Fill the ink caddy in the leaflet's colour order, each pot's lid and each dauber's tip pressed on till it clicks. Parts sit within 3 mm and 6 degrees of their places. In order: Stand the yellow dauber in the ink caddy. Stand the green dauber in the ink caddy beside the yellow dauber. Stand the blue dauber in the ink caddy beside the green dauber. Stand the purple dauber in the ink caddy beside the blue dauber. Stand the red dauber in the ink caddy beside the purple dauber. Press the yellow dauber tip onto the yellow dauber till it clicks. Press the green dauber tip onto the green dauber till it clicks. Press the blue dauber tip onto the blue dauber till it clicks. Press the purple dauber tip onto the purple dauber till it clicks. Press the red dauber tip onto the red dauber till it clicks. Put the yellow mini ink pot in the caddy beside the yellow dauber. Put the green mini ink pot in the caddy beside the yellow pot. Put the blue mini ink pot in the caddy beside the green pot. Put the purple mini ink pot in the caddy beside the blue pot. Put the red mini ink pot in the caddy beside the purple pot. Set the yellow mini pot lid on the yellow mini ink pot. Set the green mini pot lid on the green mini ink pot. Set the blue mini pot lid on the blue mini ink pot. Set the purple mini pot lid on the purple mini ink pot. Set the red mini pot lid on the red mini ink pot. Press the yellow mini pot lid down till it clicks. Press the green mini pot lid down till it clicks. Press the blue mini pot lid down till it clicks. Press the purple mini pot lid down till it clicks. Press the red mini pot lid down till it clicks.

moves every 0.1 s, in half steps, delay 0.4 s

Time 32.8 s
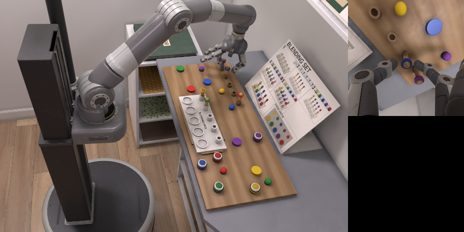C547 R580757576496600502408495538035t500469676i530623659m500528678r470625657e509658516

Rt500505500m500496500
Rt500502499m500498499
Rt500506498i500500499m500491497r500496504
Rt500509496i500496503m500484494r500493506
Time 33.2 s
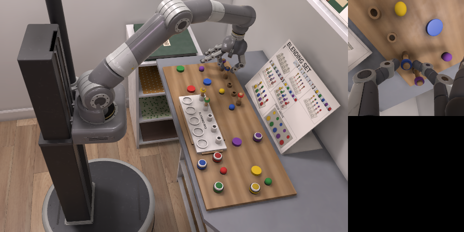C547 R579757576496600502408495538026t500475676i530622660m500524678r470625657e509658516

Rt500511496i500493506m500482494r500493506
Rt500512496i500493505r500492506
R500498500t500511496i500495504m500483494r500492506
R500488500i500496503r500492506
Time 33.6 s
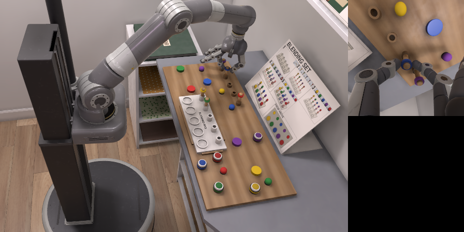C547 R579757576496600502408495538022t500477676i530621660m500523678r470624657e509658516

R499476498i500494504r500492505
R498460494i500497502r500492505
R494448485r500492505
R485446457i500499501r500492505
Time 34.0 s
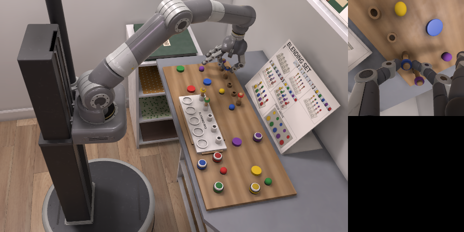C547 R579757576496600502408495538020t500478676i530612668m500522678r470615665e509658516

R476450428
R472458412
R470466409i500501500
R469474407
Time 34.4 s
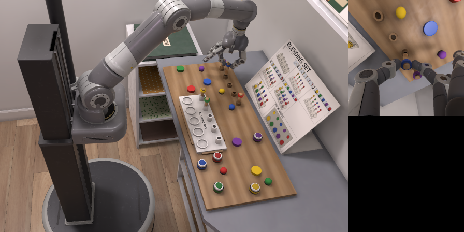C547 R579749575496600502408495538020t500478676i530607671m500522678r470606671e506655515

R469478405
R468482403
R469484405
R469490405
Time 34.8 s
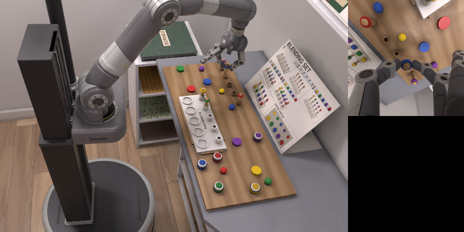C547 R573740557496600502408496538020t500478676i530607671m500522678r470600675e496643503

R467494406
R469498405
R469502405
R470512409
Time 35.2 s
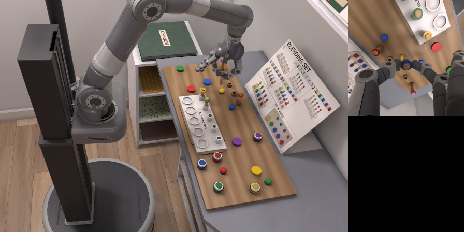C547 R566736536496600502408496538020t500478676i530607671m500522678r470600675e485634493

R473522420498502501500
R482532445
R489536468
R497528486
